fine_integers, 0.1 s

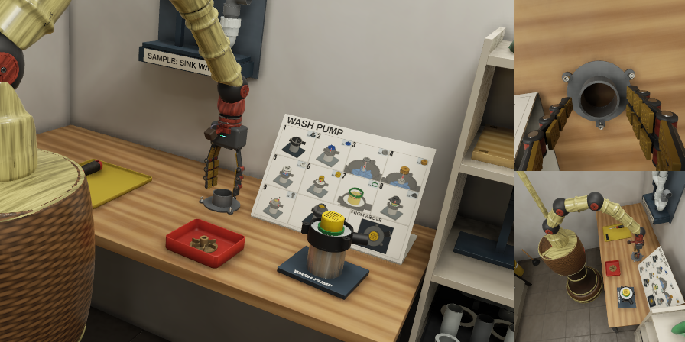R 691 -158 61, -1 0 -100, 18 98 0, 73. Base. Camera -635 -738 666, 88 32 -36, 38 -92 11
69075,-15846,6087,-2784,-31234,10,7309,0,0,0

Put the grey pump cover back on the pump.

69065,-15923,4582,-2784,-31261,11,7310,-4,-2,0
